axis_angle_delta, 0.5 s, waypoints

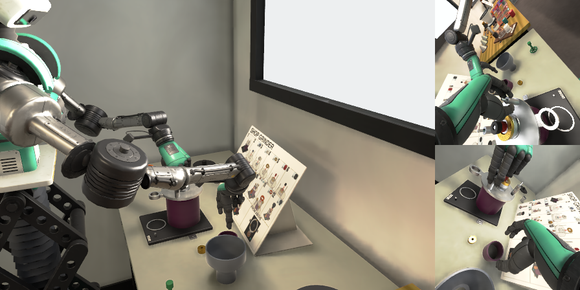R 499 -195 115, 0 0 -100, 19 98 0, 63, tips 15 8 125, 24 86 125, 6 86 125, -10 40 66, -22 39 59. L 395 -46 167, 12 2 -99, -22 98 -1, 12, tips 14 -33 124, 24 -62 125, 6 -58 125, -10 -43 56, -22 -42 51. Base. Camera 172 -972 651, 34 87 -35, 93 -37 -2

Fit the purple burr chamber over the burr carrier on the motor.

right position: 0.6 0.5 -3.4; rotation: 0.04 -0.08 -1.00 4.0; gripper: 7.1; thumb: 0.0 -0.4 0.0; index: 0.0 0.4 0.0; middle: 0.0 0.4 0.0; ring: 0.0 0.0 0.0; little: 0.0 0.0 -0.1
left position: 0.2 0.7 4.3; gripper: 2.4; thumb: 0.1 0.5 0.0; index: 0.0 -0.3 0.0; middle: 0.1 -0.8 0.0; ring: 0.0 0.1 0.5; little: 0.1 0.2 0.7
base: 0.0 0.0 0.0
